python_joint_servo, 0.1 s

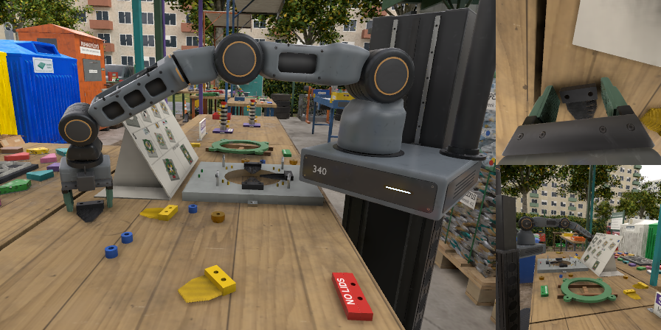R joints 36 80 40 -16 58 85, 545 -415 18, -9 -23 -97, -92 38 0, 70. Torso joints 589. Base. Camera 790 322 302, -69 -67 -26, -70 71 3
arm.servo_j([0.637, 1.389, 0.697, -0.287, 1.010, 1.477])
arm.gripper.move(0.070)
torso.move(0.589)
base.move(0.000, 0.000, 0.000)

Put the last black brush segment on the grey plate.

arm.gripper.move(0.046)
